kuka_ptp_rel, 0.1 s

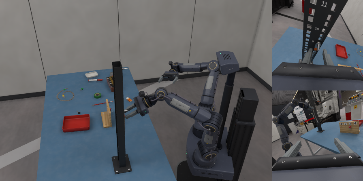R joints 110 21 85 96 45 90 88, 371 -301 218, 29 95 -7, 93 -30 -23, 110. L joints 19 4 36 68 -49 59 41, 552 338 373, 81 25 -52, 40 -89 20, 34. Torso joints 285. Base. Camera 292 1491 1301, 15 -82 -55, -98 -17 0

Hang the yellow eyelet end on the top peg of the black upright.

L: PTP_REL {A1 0.19, A2 -2.06, A3 -0.21, A4 2.04, A5 1.10, A6 -0.23, A7 0.33}
